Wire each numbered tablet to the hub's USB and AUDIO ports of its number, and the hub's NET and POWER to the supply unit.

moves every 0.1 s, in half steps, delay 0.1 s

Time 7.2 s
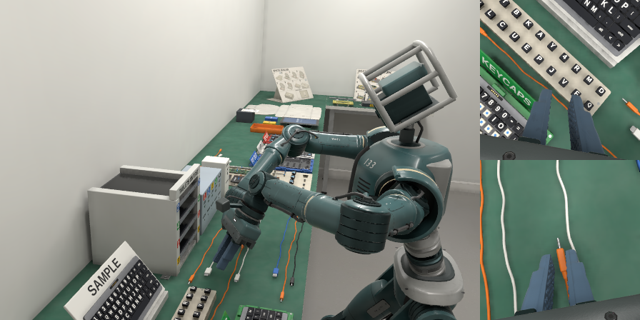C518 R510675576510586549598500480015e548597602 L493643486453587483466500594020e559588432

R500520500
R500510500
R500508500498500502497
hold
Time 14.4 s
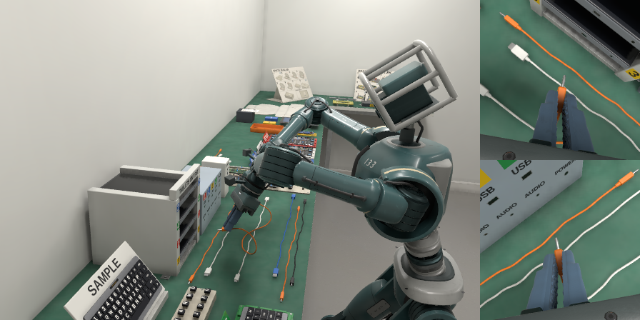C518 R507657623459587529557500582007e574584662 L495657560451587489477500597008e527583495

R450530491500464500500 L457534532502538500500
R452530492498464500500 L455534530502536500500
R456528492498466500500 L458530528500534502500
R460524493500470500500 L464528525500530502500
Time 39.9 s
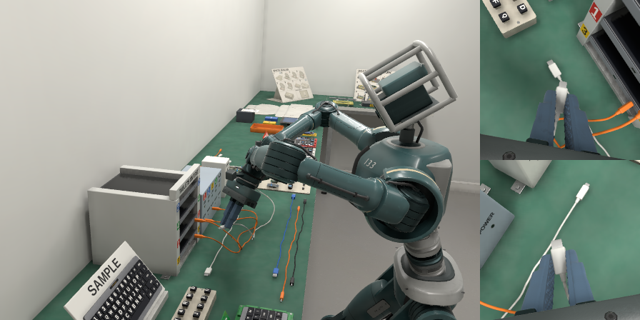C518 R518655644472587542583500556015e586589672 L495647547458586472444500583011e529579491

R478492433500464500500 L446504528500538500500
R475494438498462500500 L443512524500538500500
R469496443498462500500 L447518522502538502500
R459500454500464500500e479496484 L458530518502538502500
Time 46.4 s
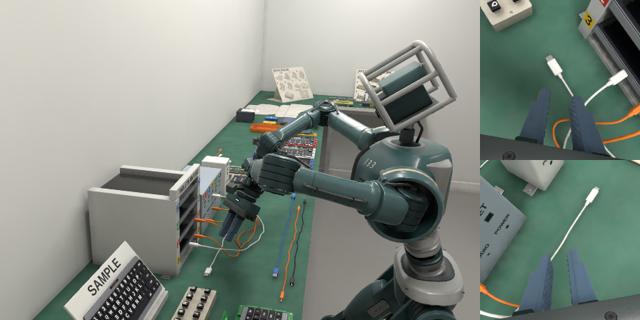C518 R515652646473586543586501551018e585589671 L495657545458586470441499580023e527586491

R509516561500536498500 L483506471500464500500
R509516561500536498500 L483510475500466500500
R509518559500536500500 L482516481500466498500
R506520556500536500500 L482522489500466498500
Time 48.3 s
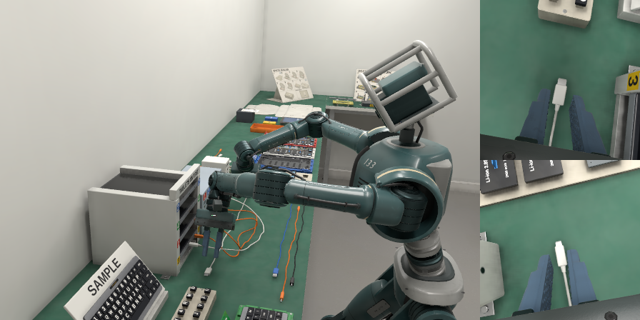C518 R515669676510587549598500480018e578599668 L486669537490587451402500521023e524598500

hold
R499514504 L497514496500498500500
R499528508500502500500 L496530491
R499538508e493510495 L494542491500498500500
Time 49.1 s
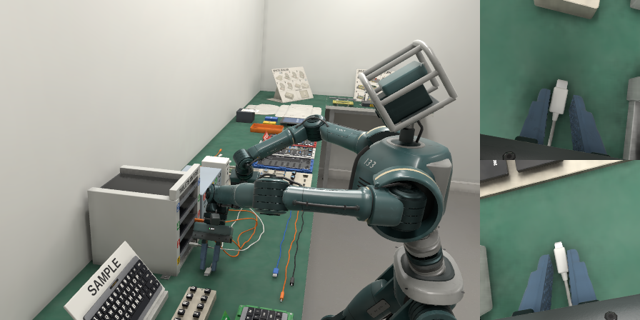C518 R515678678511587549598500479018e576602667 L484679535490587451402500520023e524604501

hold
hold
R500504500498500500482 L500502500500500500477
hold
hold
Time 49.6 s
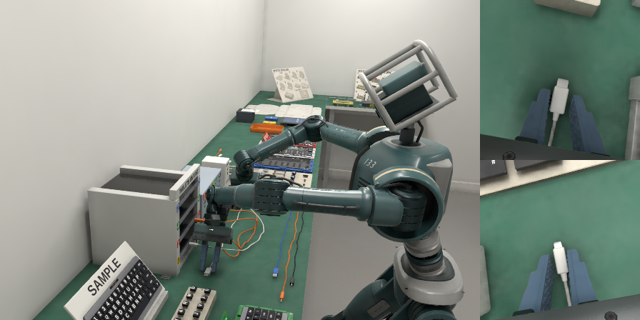C518 R515678678510587549598501479014e576603667 L484679535490587451402500520021e524604501

hold
R502496500 L500500498
R504486499500498500500 L502496498500504500500
R505468493500494500500 L502486498500510500500
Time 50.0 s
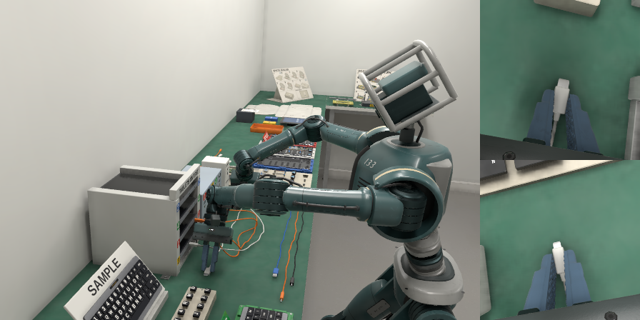C518 R515678678510587549598500479011e576603667 L484679535490587451402500520015e524604501

R508450478500490500500 L502474500500516500500
R509442458500484500500 L504466499500522500500
R509444435500476498500 L506462497500528500500
R507450415500472498500 L507462493500530500500
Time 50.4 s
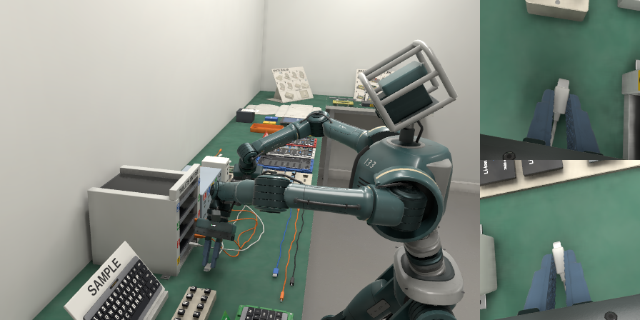C518 R516669673506587549599501487011e580597670 L485674535484587453405500532015e524600497

R505458406500470500500 L510464490500530500500e506462464
R500466400500468500500e485474482 L514468487500530500500e506466464
R493470396500466498500e473474472 L516472485500532498500e507470460
R485476395500468498500e463480466 L517472483500532498500
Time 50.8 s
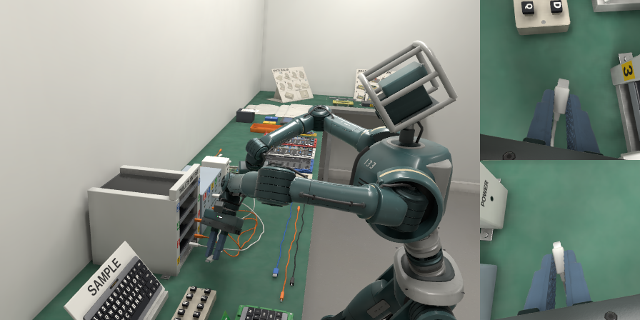C518 R518659653494587550599501510011e579592668 L487666533473587458415499553015e525593490

R479484394500468500500e458486459 L517474483500532500500
R477488392498466500500e455490453 L515474483500532500500
R474488391498466500500e454490447 L515474481500530500500
R474486391500468500500 L512476477500530500500
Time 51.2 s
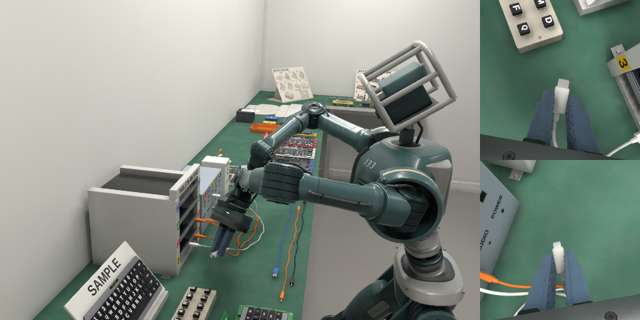C518 R514655629482587547594500535011e570588659 L491661529464587466431500572015e528587480

R474486391500468500500 L508480474500532500500
R474488391500466500500 L503482473500532500500
R476488390498466500500 L503484469498532498500
R476486390498466500500 L500486467500532498500
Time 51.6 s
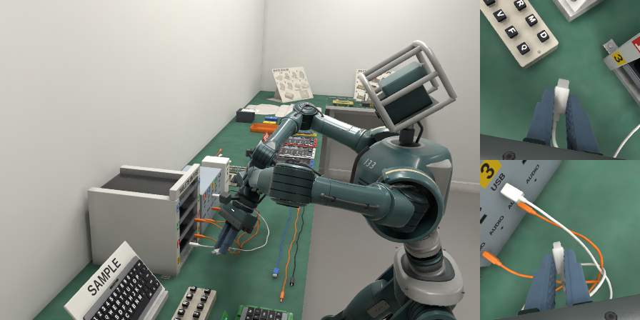C518 R508652605471586541582500558011e560586645 L493656524456587476450499587015e532584468

R476488390500466500500 L500486467500530500500
R476488390500468500500 L500484467500530500500
R476486390498468500500 L501484469500532500500
R469488396498466500500 L501486469500532500500
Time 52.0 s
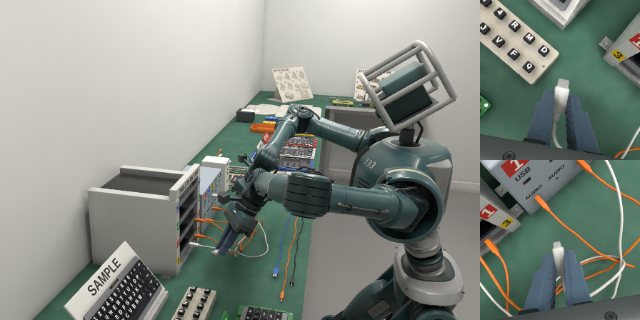C518 R503649581462587533565499576011e554586630 L493652517452587486473500596015e539584455

R459492408500466502500 L500486467500532500500
R442500425500466502500 L500486467500532500500
R425508444498466500500 L503486469500532500500
R418516464498468500500 L503486471500530500500e543510458
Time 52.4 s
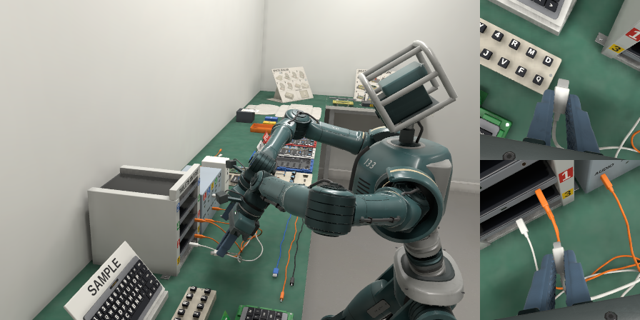C518 R494647560455587522543499590011e550588615 L493649510450587499497500600015e548586442

R423524479500472502500 L502488475500524500500
R439528491500478502500 L501490482500518500500
R461526499500486502500 L500494488500512500500
R480516504500492500500 L499496492500508500500
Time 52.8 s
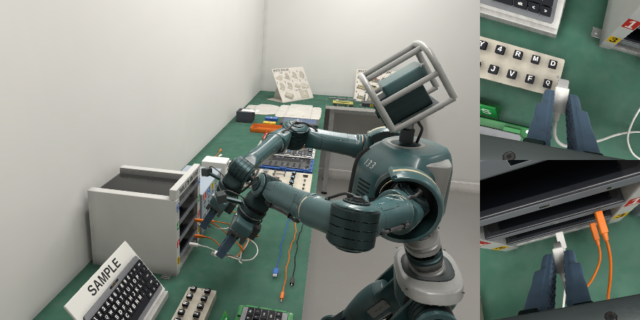C518 R479652554452587512523500597011e548594608 L494646504451587508516500599015e556589434

hold
R498500500
hold
hold
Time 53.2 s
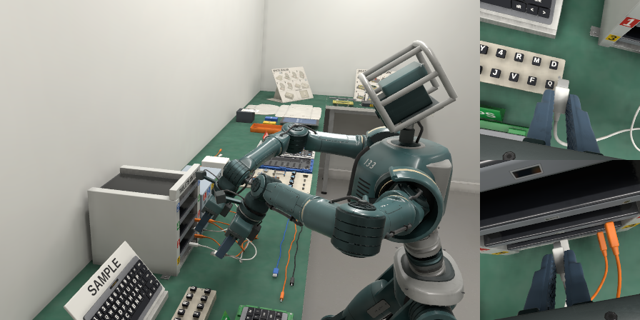C518 R476654554451587510520500598011e548596607 L494646503451586510520499598015e558590433

R499502506499500504500
R496502509499500506500
R489502508499500504500
R485500507
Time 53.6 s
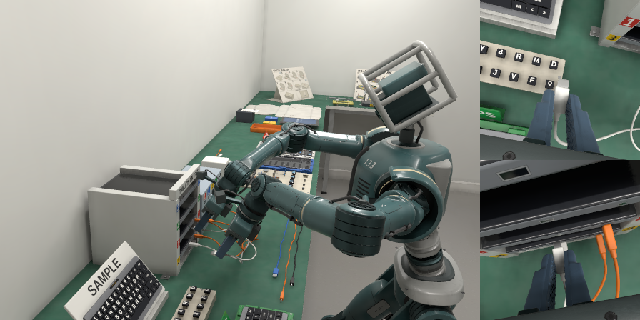C518 R475654555449585509519501598011e548596609 L494646503451587510520500598015e558590433

R481500507500500502500
R479500506
R473500507
R469500508501500504500 L498502500
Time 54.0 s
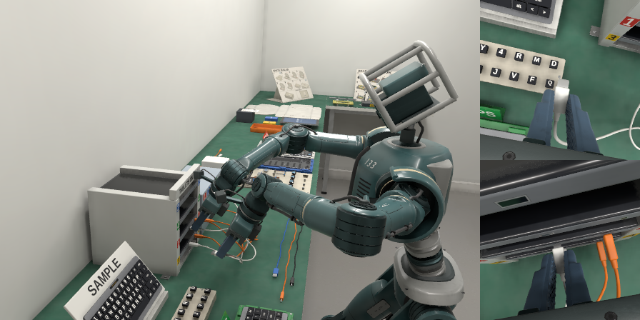C518 R473654556449586509519501598011e548597608 L494646503451586510520500598015e558590433

R473502507
R477502506
R487502504
R498500502499500504500
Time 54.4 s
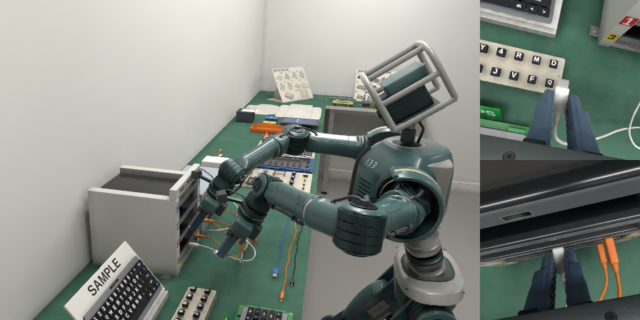C518 R472654556450586510520500598011e548598606 L494646503451586510520500598015e558590433

R500500500
R500500500
hold
hold
R500500500500500500510
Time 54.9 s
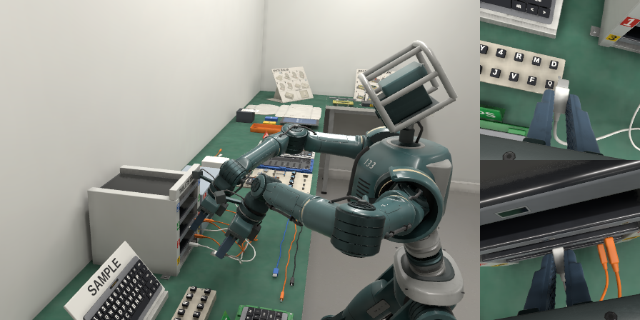C518 R472654556449585509520501598011e548597608 L494646503451587510520500598015e558590433

R500500500500500500509
hold
hold
R504496499 L501500506
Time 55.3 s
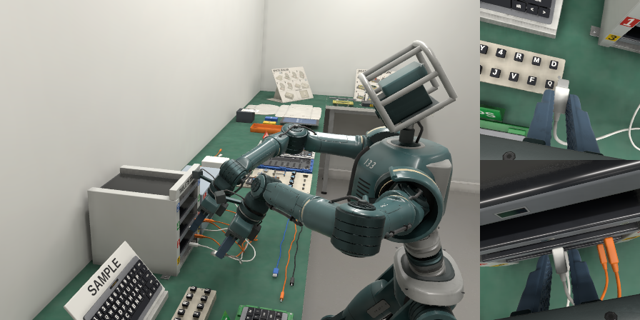C518 R472654556449585509520501598020e548597608 L494646503451587510520500598015e558590433

R508490501 L503500518
R521482504 L505500542
R541476511 L510502565
R559476524 L511502585
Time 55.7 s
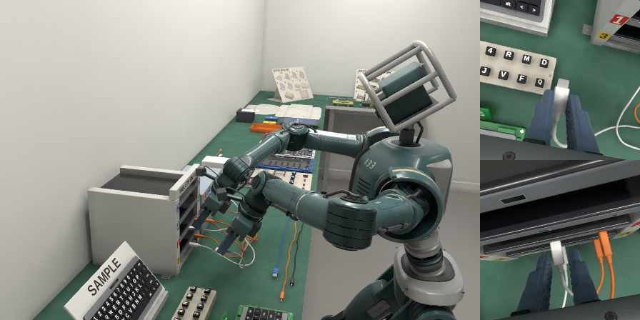C518 R476651557449585509520501598020e548595610 L495646510451587510519500598015e555588436

R575482535 L514502599e438464584
R583488546 L515502607
R585492556 L516500611
R575496568502500498500 L514502609500500500500
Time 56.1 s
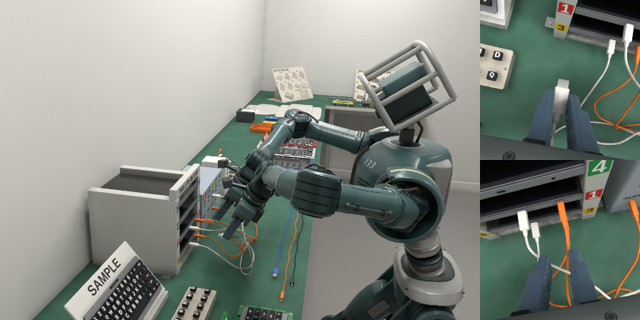C518 R492647565448585509519501598020e551588625 L497647532451587510519500598015e541581453

R561498578 L514502609
R549498591 L516502609e468488607
R540500598499500496500 L516502609e477490608
R535500601 L514500609
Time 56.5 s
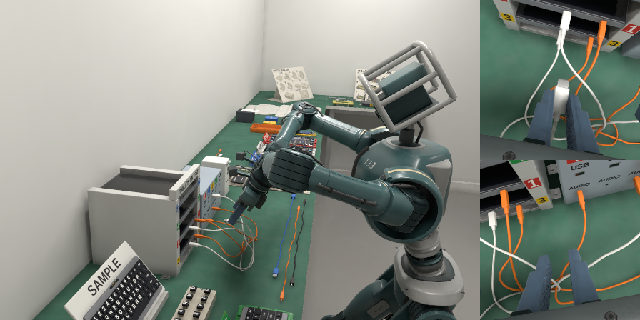C518 R505647584449585509520501598020e560585644 L500647556451587510519499598015e532578476

R533500602 L514502609
R533500604e577502580 L505504607
R533500604e582504571 L489504599
R531500606 L469508589
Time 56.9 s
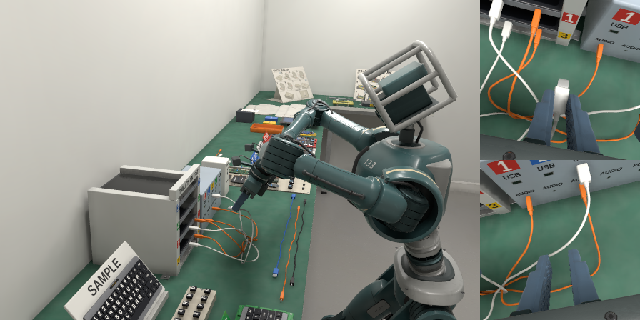C518 R512647606450586509519502598020e575586663 L502648580451587510519500598015e529579499

R531500606502500498500 L447514577
R530500600 L438522560
R526500591 L439530544
R521500569 L450530527
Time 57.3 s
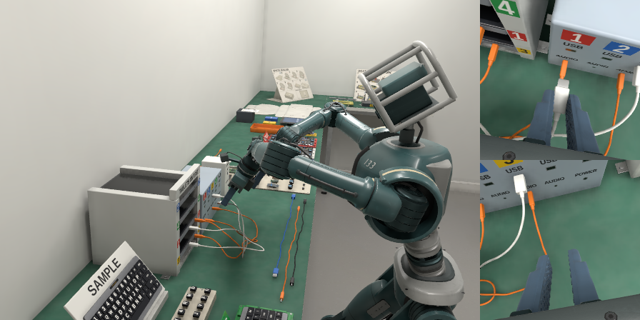C518 R519647629450586509519501598020e595590677 L491652595451587509519500598015e530586517

R512500547 L468526512
R507500525 L482518501
R504500509
R500500502
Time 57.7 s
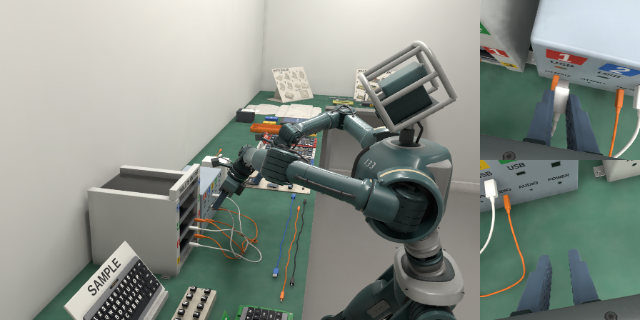C518 R521646638450586509519501598020e605594681 L485657598451587510519500598015e530592522

hold
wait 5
L496500499
L493500495501500504500
L491500494
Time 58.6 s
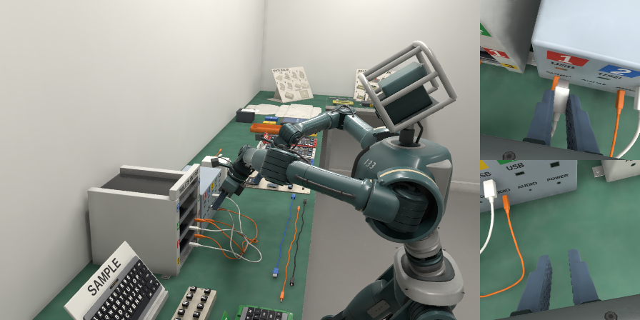C518 R521646638450586509519500598020e605594681 L485657598451586510519500598015e530592522

L487498496501500504500
L484498499
L484500503
L481500506
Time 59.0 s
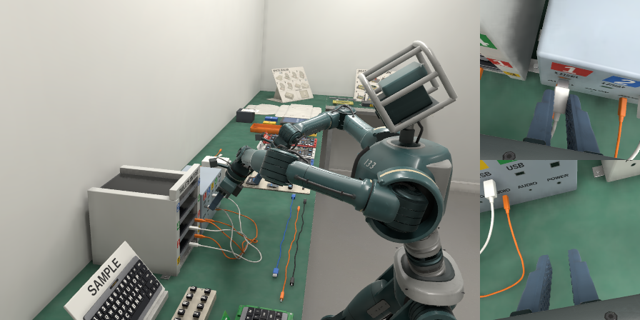C518 R521647638450586509519500598020e605594681 L482656597448585510519500598015e530592521

L474500505
L470500505501500504500
L467502506
hold
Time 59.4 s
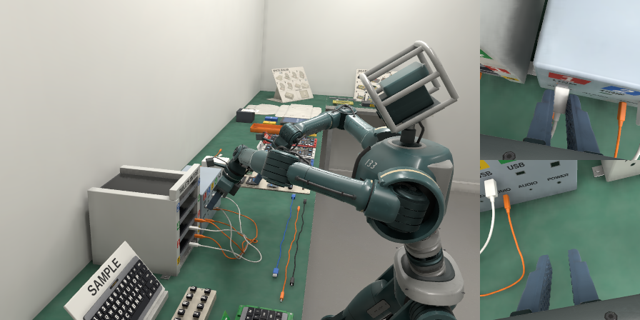C518 R522646638450586510519500598020e605594681 L480656597450586509519501598015e530594523

R496504501500500498500
L488500502503500506500
L500500498503500504500
L504500497
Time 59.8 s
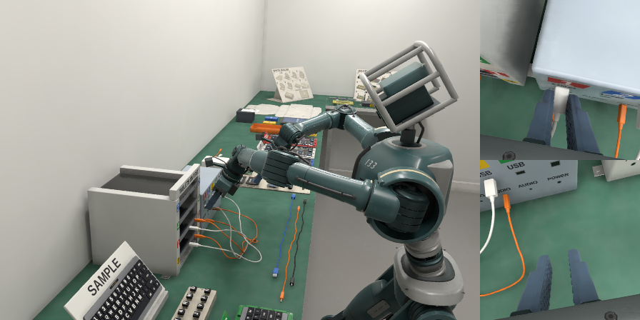C518 R521646638451586510519500598020e605594681 L480656597450586509519501598015e530594523

hold
hold
L500500500
hold
hold
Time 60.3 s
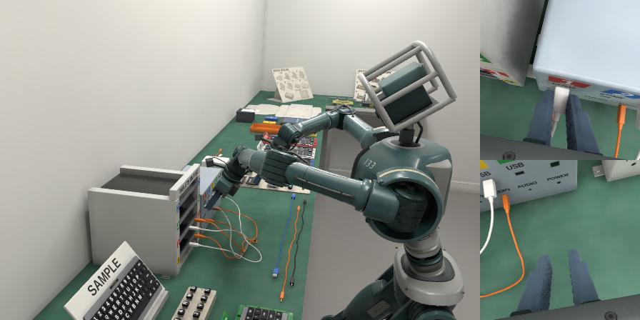C518 R521647638451586509519500598020e605594681 L480656597449585510520500598015e530593522

hold
L502500498500500500510
hold
L500498500
hold
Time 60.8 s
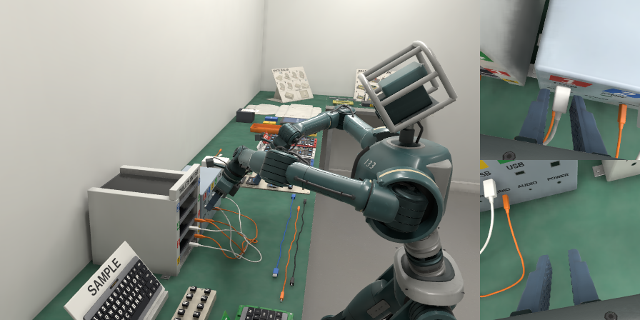C518 R521647638451586509519500598020e605594681 L480656597449585510520500598025e530593522

hold
R502500502500504500500 L506494499
R507502503500508500495 L511488496500500500490
R515504503500514500500 L520482486500494500500
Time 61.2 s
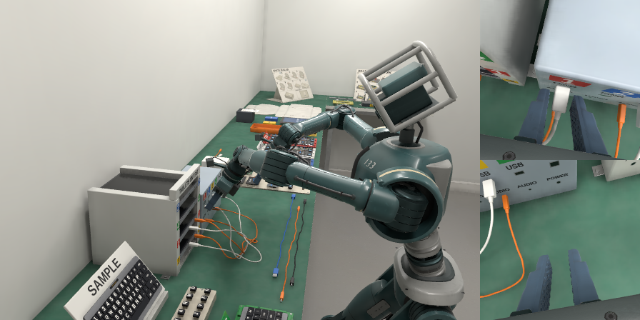C518 R521647638451587510521500598020e605594681 L480656597449585510520500598025e530593521

R523508506500522500500 L530476476500488500500
R532510508500528500500 L542476462500480500500
R536510510500532500500 L552482450500474500500
R539510511500534500500 L556488441500468498500
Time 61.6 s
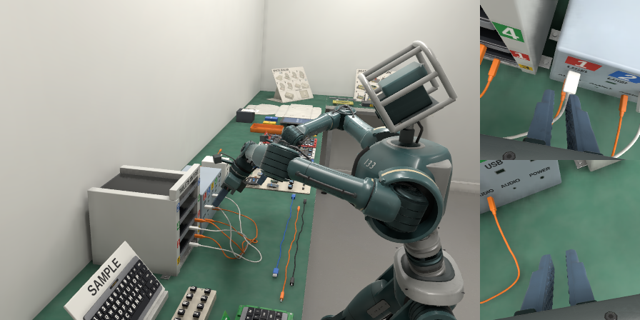C518 R526648639453586517535501594015e606594681 L487651592448585506511500599015e530587517

R539510511502534500500 L558492437500466498500
R538512509502534500500 L555498435500464500500
R538512509500534500500 L552502430498462500500
R538512509500534498500 L550506426498462498500
